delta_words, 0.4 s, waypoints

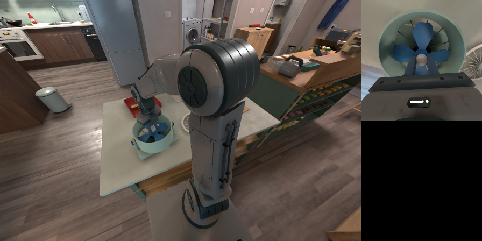R -147 482 410, 0 100 0, 65 -1 76, 29. Base. Head -22 46. Camera 599, 0 72 69, 100 0 0

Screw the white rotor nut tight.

R down 2 cw 5 close 28 B500500500
